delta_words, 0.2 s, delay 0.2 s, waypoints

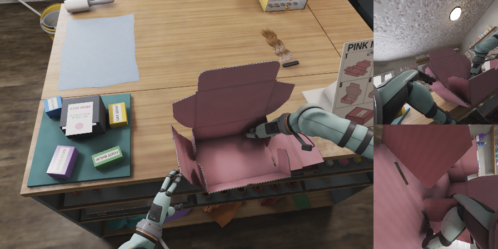R 247 742 438, -4 89 45, -99 3 -15, 30, tips 13 10 91, 13 69 91, 5 37 63. L -9 685 223, 54 55 64, 3 75 -66, 81, tips 13 10 103, 17 -87 105, 3 -90 105. Base. Camera 1606, 1 84 54, 100 -1 0

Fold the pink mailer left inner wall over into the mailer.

R down 10 away 2 tipright 1 open 2t501500499i500504502m500501500 L right 55 up 20 away 5 tipnear 2 ccw 1 tipright 6t500500500i502495498m500500500 B499500500
